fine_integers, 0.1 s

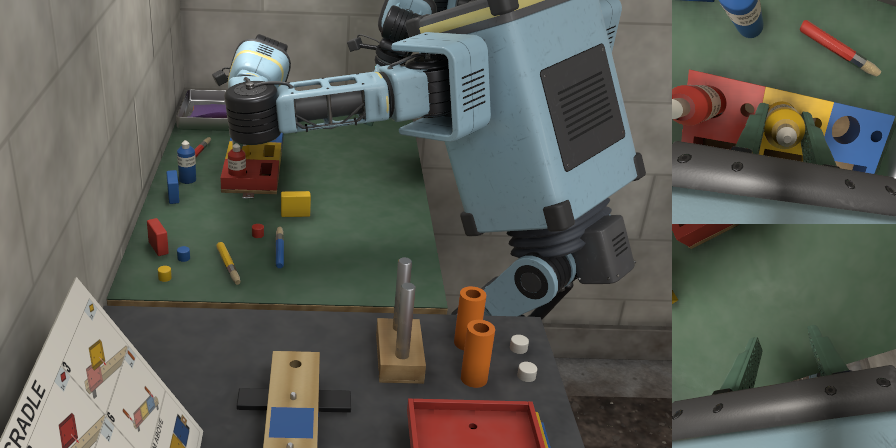R 293 143 141, 21 15 -97, 57 -82 0, 54. L 505 341 72, 23 21 -95, 68 -73 0, 36. Base. Camera -846 1510 898, 58 -64 -50, -73 -68 3
29341,14324,14147,-29007,-9058,-3795,5438,50549,34085,7192,-27837,-11033,-4434,3638,0,0,0

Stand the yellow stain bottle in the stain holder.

29338,14324,14146,-29007,-9058,-3794,5438,50534,34080,6668,-27839,-11036,-4439,3110,2,5,1
